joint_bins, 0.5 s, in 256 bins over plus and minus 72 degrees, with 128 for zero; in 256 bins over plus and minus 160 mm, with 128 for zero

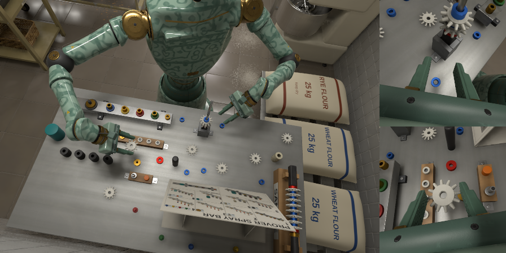R joints 60 78 -52 94 -80 81 -93, 493 -362 122, 19 67 -72, 96 -27 0, 55. L joints 56 41 -51 119 -124 78 -44, 457 54 105, 11 -71 -70, -99 -14 -1, 38. Torso joints 255. Base. Camera 850 -275 1029, -38 17 -91, 27 96 6

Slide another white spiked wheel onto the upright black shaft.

152 122 128 150 118 136 162 104 120 130 127 124 129 120 121 89 128 128 128 128
